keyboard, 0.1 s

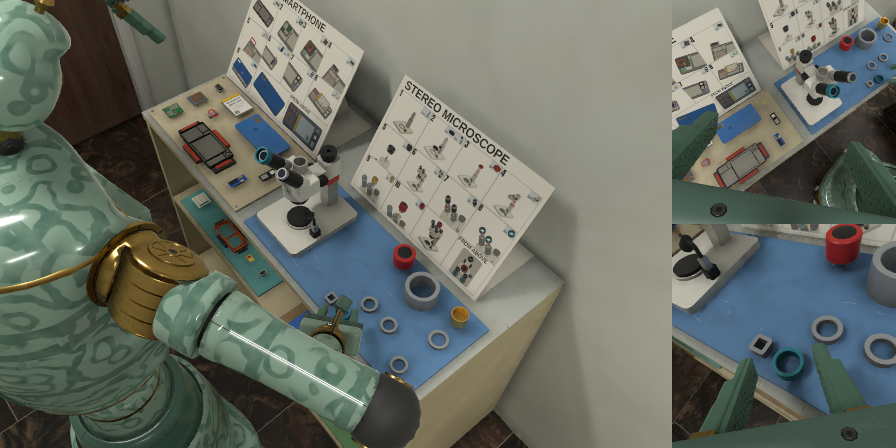R 8 1072 595, 17 59 79, 98 0 -21, 49. L -304 642 965, 61 79 4, -13 14 -98, 110. Base. Camera 1139, 0 80 61, 100 0 0

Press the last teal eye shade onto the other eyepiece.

-
